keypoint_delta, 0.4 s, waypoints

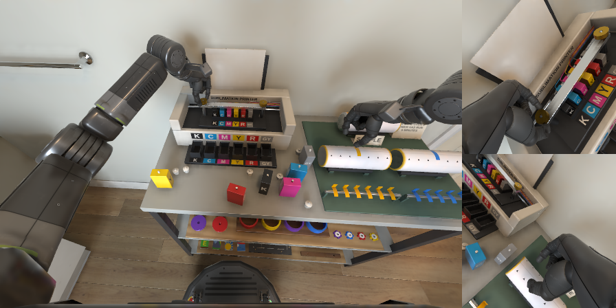R 335 372 358, 0 100 0, -25 0 97, 20, tips 15 22 124, 15 71 126, 6 43 74, -10 40 66, -22 39 59. L -100 400 569, 0 100 0, -45 0 -89, 18, tips 15 -24 124, 15 -70 126, 6 -43 74, -10 -40 66, -21 -39 60. Base. Head 0 50. Camera 563, 0 78 62, 100 0 0

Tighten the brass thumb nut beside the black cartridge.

R500500499498499505501499497t500500500i500500499m500500500r500499500l501500499 L500499499497500495502500503t500500500i500501500m500500500r500500500l500500500 B500500500
